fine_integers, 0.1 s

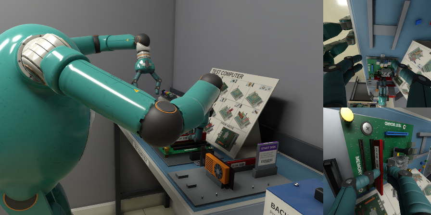R 462 -154 905, 2 52 -86, 0 86 52, 0, tips 0 -1 139, 12 12 148, -12 13 148. L 407 166 1013, 0 -38 -93, 100 0 0, 68, tips 0 43 145, 12 -42 147, -12 -42 147. Base. Camera 45 -966 1223, 35 91 -23, 94 -35 2
46249,-15390,90493,42,30072,8380,0,0,-135,13933,1151,1212,14845,-1151,1259,14783,40709,16599,101264,20110,20048,-3959,6784,0,4323,14531,1152,-4161,14656,-1152,-4180,14653,0,0,0

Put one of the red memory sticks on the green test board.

46250,-15333,90199,34,30078,8371,0,0,2158,12346,1152,-2129,12941,-1152,-1899,13060,40714,16623,101256,20109,20050,-3960,6821,0,4340,14528,1151,-4158,14652,-1152,-4257,14650,-3,-5,1
